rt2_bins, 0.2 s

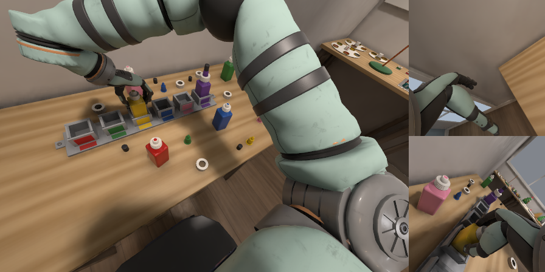R 563 -90 81, 0 1 -100, 0 -100 -1, 36, tips 12 15 105, 17 63 105, 3 63 105. L 441 389 284, 0 0 -100, -95 -30 0, 81, tips 13 10 103, 18 -89 104, 3 -90 105. Base. Camera 217 -45 406, 38 -42 -83, -53 -83 17

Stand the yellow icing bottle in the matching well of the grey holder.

0 128 129 127 128 128 128 186 127 116 131 128 136 130 128 133 129 128 128 128 128 128 128 0 128 128 128 128 128 128 128 128 128 128 128 128
